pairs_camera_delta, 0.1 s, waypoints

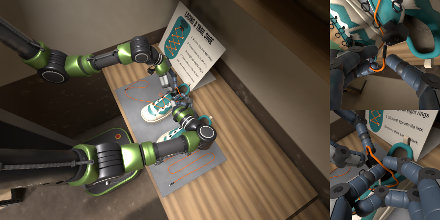R 73 -60 717, -1 -67 74, 98 14 14, 0, tips 0 -8 145, 12 6 145, -12 -21 98. L 45 -108 729, 48 74 46, 42 -66 62, 16, tips 0 10 146, 12 -18 147, -12 -28 147. Base. Camera 800, 0 -41 -91

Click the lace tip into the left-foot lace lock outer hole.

R: position x=+0 y=+5 z=+0 rotation rx=+0.3 ry=-0.1 rz=+0.3 thumb thumb_x=+0 thumb_y=+0 thumb_z=+0 index index_x=+0 index_y=-2 index_z=-1 middle middle_x=+0 middle_y=-1 middle_z=+0 | L: position x=-3 y=-3 z=-3 rotation rx=-12.4 ry=-2.2 rz=-8.5 grip=+1 thumb thumb_x=+0 thumb_y=+0 thumb_z=+0 index index_x=+0 index_y=+1 index_z=+0 middle middle_x=+0 middle_y=-2 middle_z=-1 | base forward=-1 left=+0 turn_left=+0.0
